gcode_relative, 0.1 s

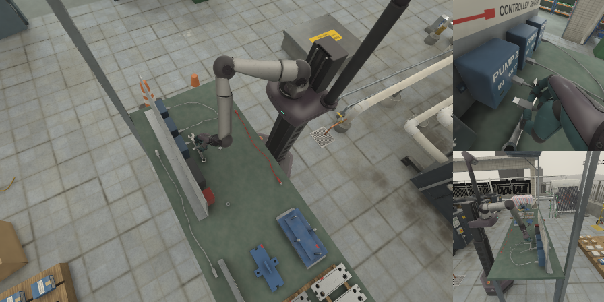R 572 -65 45, 43 1 -90, 7 -100 2, 4, tips 18 33 106, 19 60 108, 7 44 63, -10 42 56, -22 42 51. Base. Camera 763 498 1227, -25 -36 -90, -87 49 5

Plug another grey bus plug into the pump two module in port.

G91 G1 X1.8 Y0.6 Z-0.2 A0.0 B0.0 C0.0 S0.0
